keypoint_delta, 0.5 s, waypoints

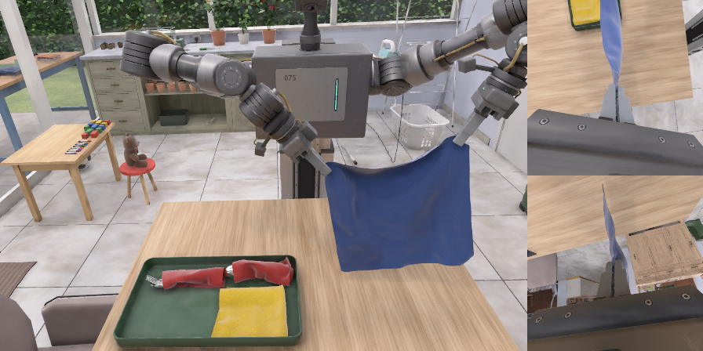R 125 405 769, 67 74 -4, 6 0 100, 2. L 407 330 741, -42 90 7, 36 10 93, 2. Base. Camera 756, -2 48 88, 100 4 0

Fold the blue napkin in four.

R541464473471523495472523504 L548531483484493499492495487 B500500500
